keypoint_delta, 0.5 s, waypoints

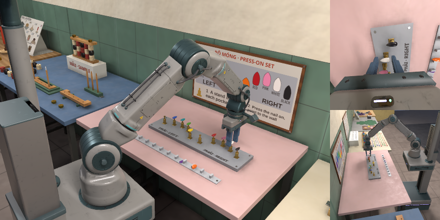R 284 698 1098, 0 100 0, -71 0 -70, 38. Base. Camera 1581, 0 45 89, 100 -1 0

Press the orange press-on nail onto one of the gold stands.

R468472479500500500500500500 B500500500
